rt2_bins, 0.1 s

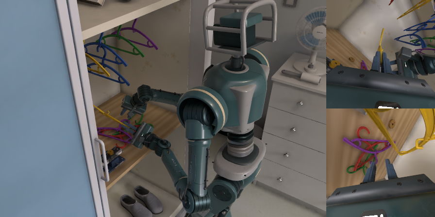R 522 100 178, 61 -1 -79, 66 55 50, 28. L 433 206 213, 98 2 18, -10 -79 61, 5. Base. Camera -388 1065 1084, 48 -68 -55, -82 -57 -1

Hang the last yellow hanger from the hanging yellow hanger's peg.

0 142 120 116 141 117 99 190 132 130 137 147 122 129 254 128 128 128
